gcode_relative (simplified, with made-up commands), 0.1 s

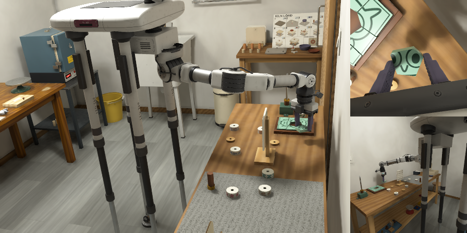R 806 170 81, -1 -1 -100, 91 -41 0, 54. Base. Camera 1110 -1451 877, -47 78 -40, 87 48 -10

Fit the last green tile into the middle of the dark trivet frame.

G91 G1 X-9.9 Y24.4 Z0.5 A-0.1 B-0.2 C-8.3 S44.4
